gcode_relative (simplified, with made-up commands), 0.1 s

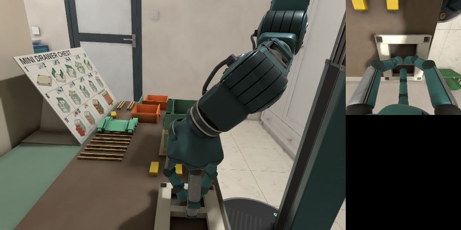R 215 478 58, 0 0 -100, -99 14 0, 18, tips 0 -12 152, 11 6 152, -23 13 152. Base. Camera 138 769 345, 35 -86 -38, -92 -40 5

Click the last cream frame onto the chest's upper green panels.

G91 G1 X0.0 Y0.1 Z-5.2
